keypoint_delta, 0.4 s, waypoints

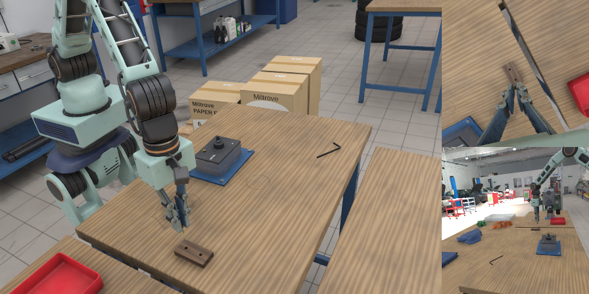R -140 498 527, 0 100 0, -72 0 -69, 8. Base. Camera 1477, -6 53 85, 99 11 0

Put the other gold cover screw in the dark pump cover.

R509447544485501501515501500 B500500500
